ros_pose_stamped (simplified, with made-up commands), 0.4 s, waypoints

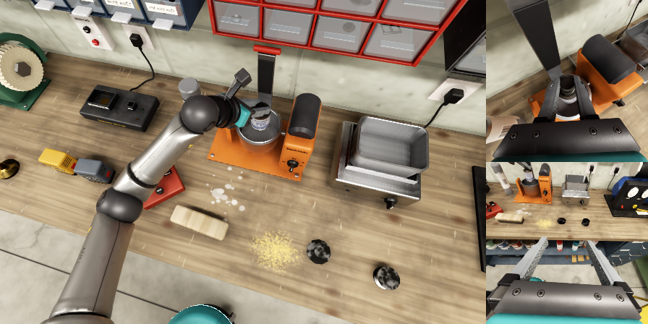R 347 -25 294, 40 73 -56, 88 -48 -1, 80. L 388 668 200, 61 46 -65, 61 -79 1, 27. Camera 305 282 728, 2 41 -91, 99 -15 -5
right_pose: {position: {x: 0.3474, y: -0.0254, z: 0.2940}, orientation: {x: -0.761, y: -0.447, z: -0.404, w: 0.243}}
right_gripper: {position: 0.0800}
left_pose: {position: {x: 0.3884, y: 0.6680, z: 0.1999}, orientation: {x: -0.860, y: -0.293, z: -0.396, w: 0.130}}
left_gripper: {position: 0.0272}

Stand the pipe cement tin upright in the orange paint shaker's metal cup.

right_pose: {position: {x: 0.3474, y: -0.0255, z: 0.2939}, orientation: {x: -0.761, y: -0.447, z: -0.403, w: 0.243}}
left_pose: {position: {x: 0.3891, y: 0.6731, z: 0.1333}, orientation: {x: -0.858, y: -0.295, z: -0.397, w: 0.135}}
left_gripper: {position: 0.0000}
